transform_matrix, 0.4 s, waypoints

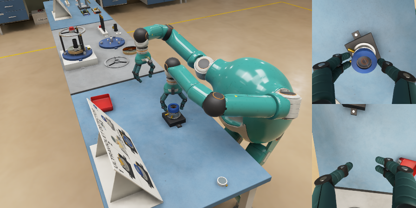R 370 -408 166, 0 0 -100, 100 -2 0, 53, tips 0 -35 145, 12 35 146, -12 35 146. L 353 -186 82, 0 0 -100, -77 64 0, 63, tips 0 41 145, 12 -40 147, -12 -39 147. Base. Camera 1011 641 861, -45 -68 -58, -81 59 -5
right matrix: 0.015 1.000 -0.004 0.370 1.000 -0.015 -0.003 -0.408 -0.003 -0.004 -1.000 0.166; gripper: 0.053; thumb: 0.000 -0.035 0.145; index: 0.012 0.035 0.146; middle: -0.012 0.035 0.146
left matrix: -0.642 -0.767 -0.002 0.353 -0.767 0.642 0.005 -0.186 -0.003 0.004 -1.000 0.082; gripper: 0.063; thumb: 0.000 0.041 0.145; index: 0.012 -0.040 0.147; middle: -0.012 -0.039 0.147
base: 0.000 0.000 0.000

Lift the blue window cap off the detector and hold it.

right thumb: 0.000 -0.036 0.145
left matrix: -0.643 -0.766 -0.001 0.352 -0.766 0.643 0.005 -0.186 -0.003 0.004 -1.000 0.083; gripper: 0.053; thumb: 0.000 0.036 0.145; index: 0.012 -0.035 0.147; middle: -0.012 -0.034 0.147
